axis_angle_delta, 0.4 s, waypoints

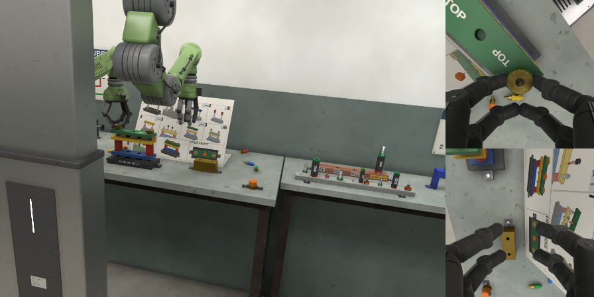R 454 -198 186, 0 0 -100, 100 -2 0, 36, tips 19 -26 146, 18 26 146, -18 25 146, -18 -25 146. L 394 79 153, 0 0 -100, -72 69 0, 25, tips 19 20 146, 18 -21 146, -18 -6 141, -18 6 141. Base. Camera -844 -605 499, 94 18 -30, 22 -97 7

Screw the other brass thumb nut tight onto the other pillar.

right position: 0.0 0.0 0.1; rotation: 0.64 0.26 -0.72 0.2; thumb: 0.0 0.0 0.0; index: 0.0 0.0 0.0; middle: 0.0 0.0 0.0; ring: 0.0 0.0 0.0
left position: 0.5 -1.6 0.0; rotation: 0.00 0.00 -1.00 53.9; gripper: 1.0; thumb: 0.0 -1.6 -0.6; index: 0.0 2.2 -0.8; middle: 0.0 0.6 -0.3; ring: 0.0 -0.6 -0.3
base: -0.1 -0.1 0.0
